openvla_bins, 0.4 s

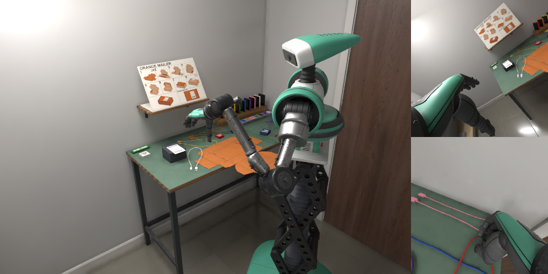R 751 -97 2280, -22 71 67, 78 -29 55, 0, tips 17 40 107, 19 52 109, 7 45 63, -10 43 57, -22 42 52. L -20 -22 1189, -13 79 60, 61 54 -58, 96, tips 15 12 123, 21 -106 124, 4 -106 125, -13 -107 122, -28 -104 102. Base. Camera 1763, -4 -91 -42

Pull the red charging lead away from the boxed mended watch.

128 128 128 128 128 128 46 126 108 130 125 149 130 127 127 136 128 127 132 128 127 132 128 128 128 128 128 128 255 128 128 128 128 128 128 128 128 128 128 128 128 128 128 128 128 128 128
